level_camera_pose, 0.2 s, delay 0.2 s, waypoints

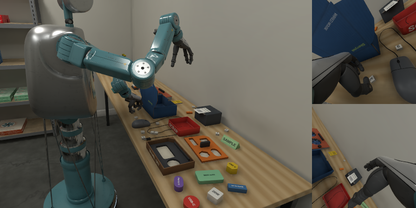R 132 191 1033, 2 100 2, 76 -3 65, 96, tips 15 -12 123, 21 106 124, 4 106 125. L -106 511 1127, 3 100 3, -62 4 -78, 12, tips 18 -28 106, 18 -66 108, 7 -44 74. Base. Camera 1358, 1 38 93, 100 -3 0
R533548508502600502576497565096t500500500i500500500m500500500 L474628532503600503438504422012t500500500i500500500m500500500 B500500500

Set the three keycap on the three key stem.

L473635532502600503438504422013 B500499500
